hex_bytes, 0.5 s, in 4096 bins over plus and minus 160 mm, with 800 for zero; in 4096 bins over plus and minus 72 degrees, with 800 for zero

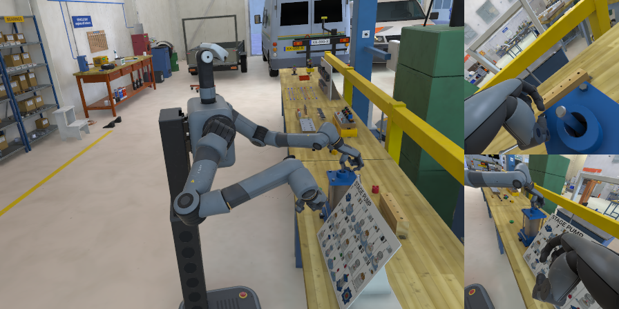R 213 651 1042, -22 91 35, 84 -1 55, 11, tips 17 28 107, 26 65 108, 6 44 75, -13 40 67. L 505 709 1433, 7 100 -1, -99 7 12, 3, tips 17 -32 107, 25 -59 109, 6 -44 75, -13 -41 67. Base. Camera 933, -3 38 92, 100 7 0

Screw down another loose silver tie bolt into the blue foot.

800800800800800800E2980080080080080080080080080080080080081D7F680D7FA83EB98FFF8027F88067FB8077FF80080181380080D7FB800800800
